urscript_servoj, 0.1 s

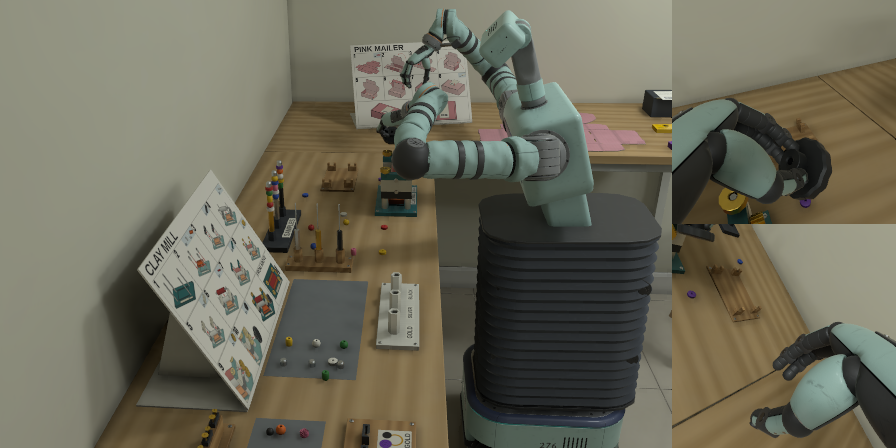R joints 11 92 52 119 144 -113 51, 398 -360 226, 1 0 -100, 91 42 1, 40, tips 13 13 105, 20 66 106, 5 65 105. L joints 102 45 -58 126 82 -90 148, 462 -79 160, -1 -66 -76, -100 0 1, 14, tips 13 -28 103, 20 -56 105, 5 -55 104. Torso joints 129. Base. Camera 417 1828 783, 10 -90 -43, -99 -10 -2
servoj([0.1942, 1.6055, 0.9135, 2.0779, 2.5175, -1.9736, 0.8938]) # right
rq_move(129) # right
set_thumb([0.013, 0.013, 0.105]) # right
set_index([0.020, 0.066, 0.106]) # right
set_middle([0.005, 0.065, 0.105]) # right
servoj([1.7863, 0.7881, -1.0105, 2.2033, 1.4240, -1.5792, 2.5744]) # left
rq_move(210) # left
set_thumb([0.013, -0.028, 0.103]) # left
set_index([0.020, -0.056, 0.105]) # left
set_middle([0.005, -0.055, 0.104]) # left
set_torso([0.129])
set_base([0.000, 0.000, 0.0000])

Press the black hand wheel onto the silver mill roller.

servoj([1.6843, 0.8371, -0.9158, 2.2189, 1.3215, -1.4430, 2.5368]) # left
rq_move(254) # left
set_thumb([0.015, -0.045, 0.097]) # left
set_index([0.019, -0.047, 0.103]) # left
set_middle([0.005, -0.046, 0.101]) # left
